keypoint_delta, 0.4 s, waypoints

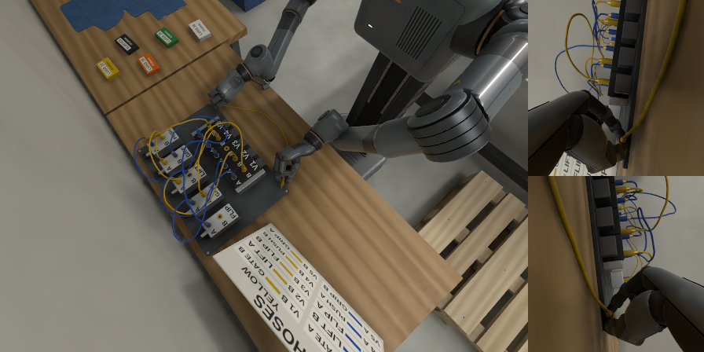R -214 732 554, -78 63 2, -31 -35 -88, 0, tips 17 36 124, 25 60 125, 6 43 75, -13 40 66. L 29 731 251, -20 63 -75, 93 36 5, 0, tips 16 -35 123, 24 -57 124, 6 -44 72, -13 -40 64. Base. Camera 754, -4 94 34, 100 5 0

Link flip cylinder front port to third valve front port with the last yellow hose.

R501491502500500499500500499t502513495i499486494m500500495r500500495 L502491501t504482493i499518492m500500496r500500495 B500500500
